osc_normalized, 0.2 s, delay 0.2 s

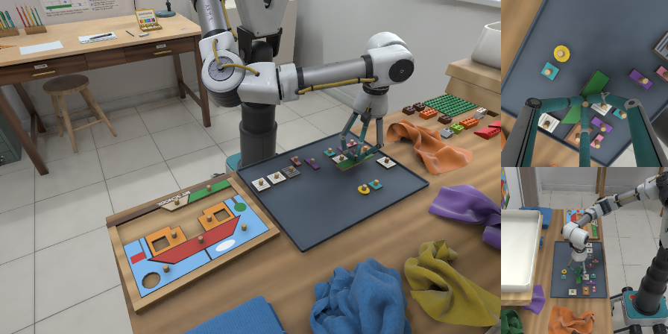R 494 19 773, 0 0 -100, -100 -5 0, 7, tips 0 -8 198, 9 6 199, -8 5 199. Base. Camera 912 -582 1288, -66 39 -64, 52 86 -1

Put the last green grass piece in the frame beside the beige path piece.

[-0.058, -0.287, -0.002, 0.000, 0.000, 0.000, 0.97, 0.000, 0.000, 0.000, 0.000, 0.000, 0.000, 0.000, 0.000, 0.000, 0.000, 0.000, 0.000]
